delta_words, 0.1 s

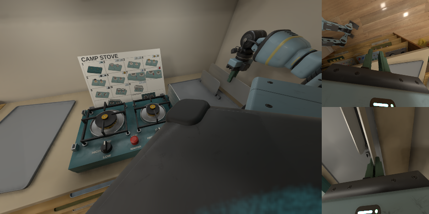R 411 344 555, -2 100 0, 95 2 31, 3. L -416 250 -182, 0 100 0, -97 0 24, 18. Base. Head -54 46. Camera 472, 0 72 69, 100 0 0

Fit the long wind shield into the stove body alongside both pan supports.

R left 6 up 43 near 3 ccw 1 close 3 L right 0 B500500500
